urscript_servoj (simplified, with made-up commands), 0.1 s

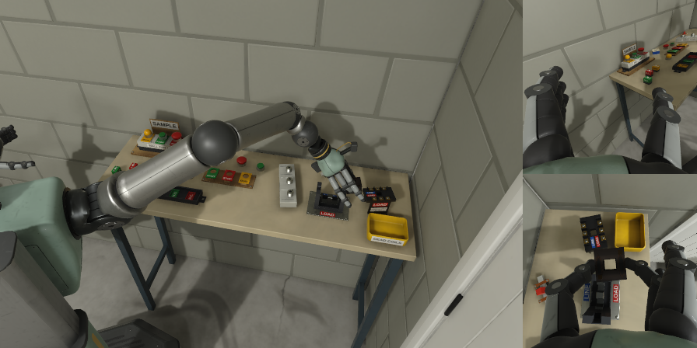R joints 26 132 -68 80 -59 -1 -99, 36 -931 1047, -33 -61 -72, -91 41 6, 36, tips 0 -27 144, 23 80 144, 0 26 146, -23 79 144. L joints 21 40 -6 130 -52 3 141, 506 54 1072, 40 -91 -7, -88 -36 -31, 126, tips 0 76 145, 23 -74 147, 0 -74 147, -23 -74 147. Torso joints 636. Base. Camera -627 -415 1853, 68 -23 -70, -31 -95 0
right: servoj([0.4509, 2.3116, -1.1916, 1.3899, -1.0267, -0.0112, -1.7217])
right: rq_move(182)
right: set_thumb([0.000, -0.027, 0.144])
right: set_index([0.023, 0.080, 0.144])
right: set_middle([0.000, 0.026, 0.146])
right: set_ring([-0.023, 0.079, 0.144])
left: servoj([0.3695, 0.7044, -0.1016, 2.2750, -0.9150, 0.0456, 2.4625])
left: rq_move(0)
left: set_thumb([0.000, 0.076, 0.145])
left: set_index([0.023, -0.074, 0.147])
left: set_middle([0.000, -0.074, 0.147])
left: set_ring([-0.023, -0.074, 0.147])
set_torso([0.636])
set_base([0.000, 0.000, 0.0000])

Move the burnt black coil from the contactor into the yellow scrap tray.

right: servoj([0.5768, 2.3486, -1.3553, 1.3736, -0.8336, -0.0010, -1.9323])
right: rq_move(212)
right: set_thumb([0.000, -0.011, 0.140])
right: set_index([0.023, 0.079, 0.145])
right: set_middle([0.000, 0.002, 0.138])
right: set_ring([-0.023, 0.078, 0.144])
set_base([0.000, 0.000, 0.0001])
